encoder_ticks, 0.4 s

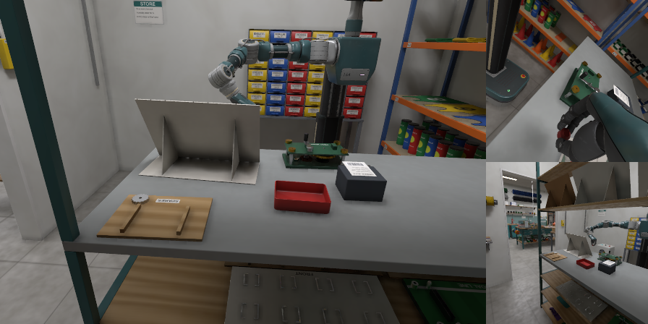R joints 100 85 -116 67 -47 87 68, 387 -523 131, 1 0 -100, 5 100 0, 11, tips 15 31 124, 24 56 126, 5 58 125, -11 43 56, -22 42 51. Torso joints 759. Base. Camera 1528 -601 455, -92 5 -39, 5 100 2
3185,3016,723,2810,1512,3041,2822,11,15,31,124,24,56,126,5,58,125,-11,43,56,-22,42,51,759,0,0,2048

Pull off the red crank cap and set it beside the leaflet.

3160,3002,720,2756,1524,3052,2777,0,15,46,120,22,47,122,5,50,121,-11,43,56,-22,41,51,759,0,0,2048
